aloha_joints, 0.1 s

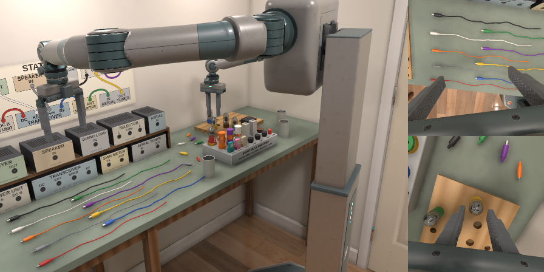R joints 56 51 -73 84 70 -78 -59, 616 -407 936, 0 0 -100, 100 1 0, 44. L joints 91 58 -97 79 -88 84 -159, 653 501 1143, 0 0 -100, 0 -100 0, 128. Torso joints 923. Base. Camera -340 1255 1577, 49 -79 -37, -86 -51 -3
[1.592, 1.018, -1.700, 1.377, -1.540, 1.461, -2.783, 1.00, 0.970, 0.889, -1.272, 1.459, 1.222, -1.355, -1.027, 0.34, 0.923, 0.000, 0.000, 0.000]

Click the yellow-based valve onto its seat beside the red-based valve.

[1.592, 1.018, -1.700, 1.377, -1.540, 1.461, -2.783, 1.00, 0.912, 0.869, -1.212, 1.438, 1.177, -1.353, -0.497, 0.34, 0.923, 0.000, 0.000, 0.000]
